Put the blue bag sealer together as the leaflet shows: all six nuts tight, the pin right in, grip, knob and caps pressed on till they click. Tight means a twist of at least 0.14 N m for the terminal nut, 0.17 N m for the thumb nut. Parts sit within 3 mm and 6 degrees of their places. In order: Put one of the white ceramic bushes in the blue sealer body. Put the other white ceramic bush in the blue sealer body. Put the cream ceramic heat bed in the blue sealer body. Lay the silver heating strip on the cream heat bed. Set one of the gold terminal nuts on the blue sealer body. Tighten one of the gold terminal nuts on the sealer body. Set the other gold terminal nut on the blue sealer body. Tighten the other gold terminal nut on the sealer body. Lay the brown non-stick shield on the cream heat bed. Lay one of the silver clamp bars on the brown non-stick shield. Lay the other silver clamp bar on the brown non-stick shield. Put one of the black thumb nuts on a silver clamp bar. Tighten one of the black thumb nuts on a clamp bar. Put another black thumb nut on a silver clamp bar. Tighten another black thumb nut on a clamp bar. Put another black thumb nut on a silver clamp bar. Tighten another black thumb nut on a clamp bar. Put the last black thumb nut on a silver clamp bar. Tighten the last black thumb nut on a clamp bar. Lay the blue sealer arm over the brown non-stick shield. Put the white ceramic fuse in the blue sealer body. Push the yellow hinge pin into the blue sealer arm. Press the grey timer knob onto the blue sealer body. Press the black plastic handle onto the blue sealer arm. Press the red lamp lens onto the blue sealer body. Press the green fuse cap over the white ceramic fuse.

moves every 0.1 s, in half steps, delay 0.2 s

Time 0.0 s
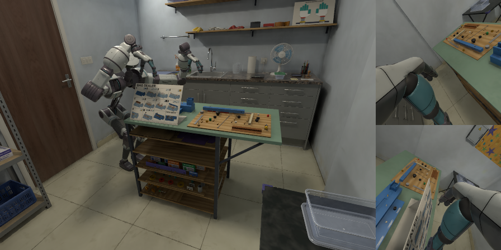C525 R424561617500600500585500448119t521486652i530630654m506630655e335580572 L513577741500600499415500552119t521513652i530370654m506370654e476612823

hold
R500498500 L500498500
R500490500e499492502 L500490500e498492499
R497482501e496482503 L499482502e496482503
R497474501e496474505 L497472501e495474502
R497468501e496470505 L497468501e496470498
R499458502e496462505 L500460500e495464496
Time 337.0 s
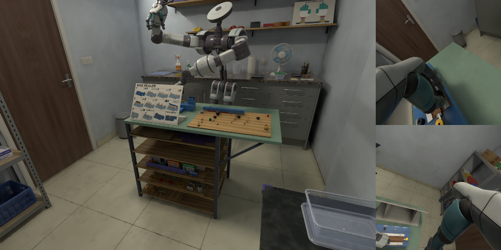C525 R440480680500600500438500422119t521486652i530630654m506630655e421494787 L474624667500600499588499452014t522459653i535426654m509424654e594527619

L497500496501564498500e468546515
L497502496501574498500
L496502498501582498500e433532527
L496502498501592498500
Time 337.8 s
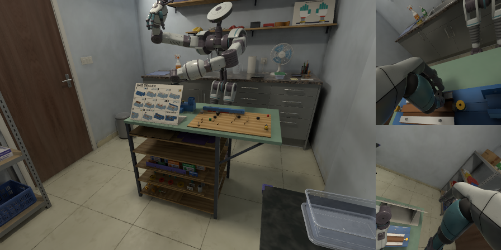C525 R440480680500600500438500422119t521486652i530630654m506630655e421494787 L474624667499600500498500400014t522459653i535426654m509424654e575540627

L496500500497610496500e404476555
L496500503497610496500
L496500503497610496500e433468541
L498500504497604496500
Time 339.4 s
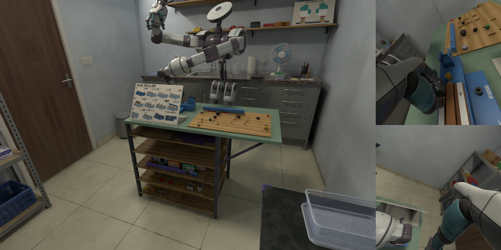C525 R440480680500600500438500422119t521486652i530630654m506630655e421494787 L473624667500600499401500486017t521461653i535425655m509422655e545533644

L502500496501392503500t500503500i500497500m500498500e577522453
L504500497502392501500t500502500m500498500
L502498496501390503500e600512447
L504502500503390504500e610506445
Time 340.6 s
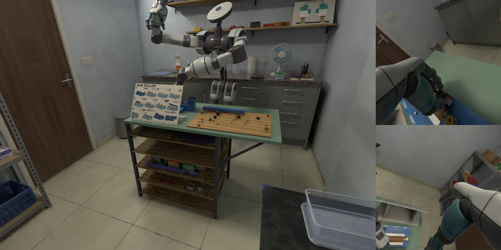C525 R440480680500600500438500422119t521486652i530630654m506630655e421494787 L474623667502600500571499429024t521464653i534420655m509420654e591531620

hold
hold
L500498500499500502500
hold
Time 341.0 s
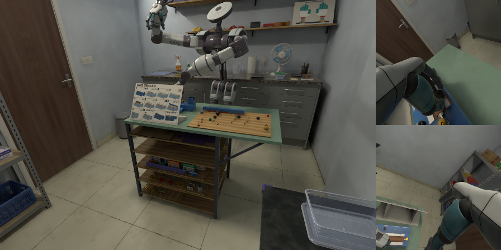C525 R440480680500600500438500422119t521486652i530630654m506630655e421494787 L474624667501600500585500448024t521464653i534420655m509420654e592522619

hold
L500500500
Lt501501500
Lt501498500i500504500m500503500
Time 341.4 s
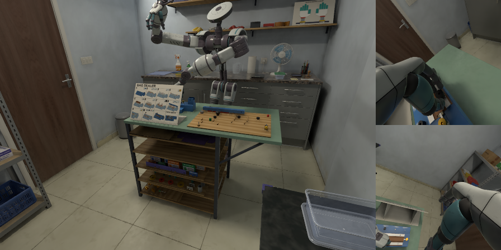C525 R440480680500600500438500422119t521486652i530630654m506630655e421494787 L474624667500600500585500448024t521464653i534420655m509420654e592522619

Lt500497500i500505500m500504500
Li500505500m500504500
Lt500497501i499500500m500504501
Lm500505500
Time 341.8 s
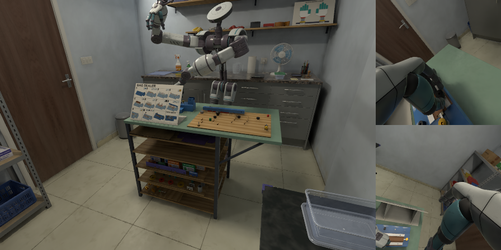C525 R440480680500600500438500422119t521486652i530630654m506630655e421494787 L474624667500600500585500448019t521462653i534422655m509422654e592522619

Lt500499499i499504499m500501499
Lt501494498i500507499m500502498
Lt501491497i499508498m500504497
L500500500500508500500t501491498
L501500503498522499500t501490497i499508497m500505498
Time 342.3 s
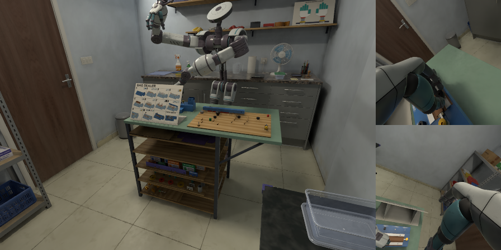C525 R440480680500600500438500422119t521486652i530630654m506630655e421494787 L474624667500600500585500448017t521461653i534423655m509424654e592522619

L501500503500538500500t501489497
L501500503501550498500t501491497i499506498
L499500502501562498500t501490497i499506498e473550514
L499500502501570498500t502489497
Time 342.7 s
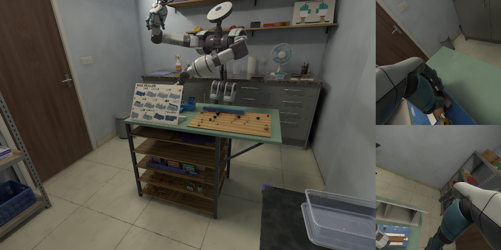C525 R440480680500600500438500422119t521486652i530630654m506630655e421494787 L474624667500600499576500435015t521460653i534425654m509425654e592527619

L499500502501578498500e441534525
L498500499501584498500
L497500501499592497500e408510537
L497502501499598497500
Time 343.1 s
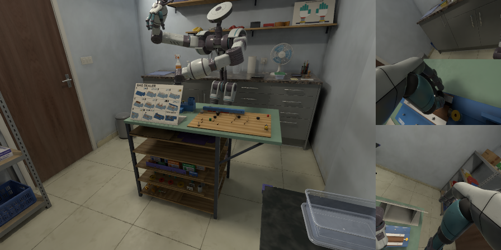C525 R440480680500600500438500422119t521486652i530630654m506630655e421494787 L474624667500600500535500406015t521460652i534425654m509425654e584537623

L497500501499600497500e397492550
L497500501497602496500
L497500501496602498500e407480553
L497500501496602498500
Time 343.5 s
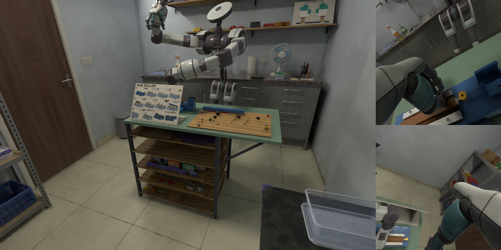C525 R440480680500600500438500422119t521486652i530630654m506630655e421494787 L474624667499600501466501406015t522460652i534425654m509425654e565539632

L497500501495602497500e430472543
L497500501495602497500
L498500499496594498500e458466526
L498500499496580498500
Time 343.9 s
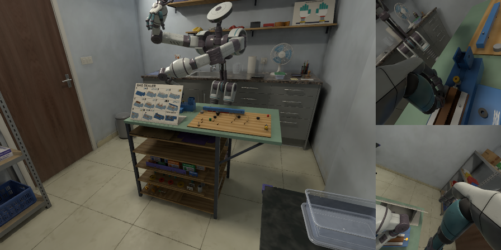C525 R440480680500600500438500422119t521486652i530630654m506630655e421494787 L473624667499600502411500455015t522460652i534425654m509425654e549535641

L498500499496554500500
L498500499496526500500t499489497
hold
Lt499494498i499504499m500503499
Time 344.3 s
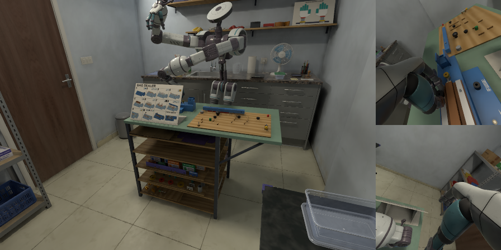C525 R440480680500600500438500422119t521486652i530630654m506630655e421494787 L473624668500600501401500510014t522460652i534424654m509425654e543529645

hold
L499500497500488500500t500497499i499502499m500502499
L499498497500470500500t501500500i500501500m500501500e505506498
L499498497500446500500i500499500m500500499
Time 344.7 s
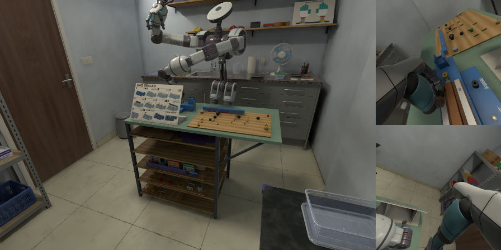C525 R440480680500600500438500422119t521486652i530630654m506630655e421494787 L473624668500600500401501513015t521460652i534424654m509424654e543529645

L499496497499424502500t501500500m500500499e523520485
L501500498499408502500t500501500i500499500m500500499
L502500496500396500500t500502500i500498500m500499500e553526464
L503500499502392501500m500498500
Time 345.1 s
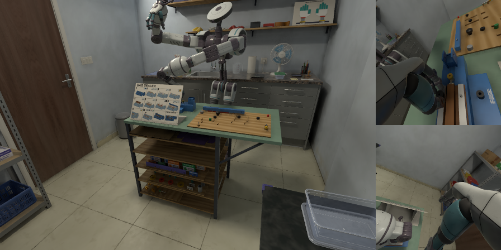C525 R440480680500600500438500422119t521486652i530630654m506630655e421494787 L473623667500600499403500477017t522460652i534423654m509423654e545532644

L502500496501390503500e586518448
L504500497501390503500i500499500m500498500
L504498500503390504500t500501501i500499500e607508446
L505500503503390504500
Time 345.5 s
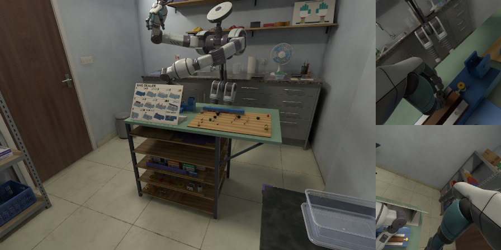C525 R440480680500600500438500422119t521486652i530630654m506630655e421494787 L473623667501600498447499415020t522462652i535421654m509421654e558537635

L504500502502390505500t500502500i499499500e611490452
L504502502502398505500t500501500m500500501
L504498502502412505500t500501500e578468469
L504500502502422505500
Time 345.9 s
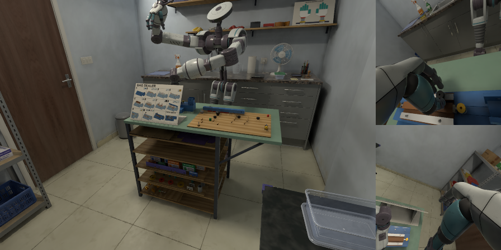C525 R440480680500600500438500422119t521486652i530630654m506630655e421494787 L474623667502600498525498403023t522463653i534420654m509420654e580537625

L502500501502432505500e533444483
L502502501501442503500e509426491
L500500500501462503500e495434497
L500498500501484503500
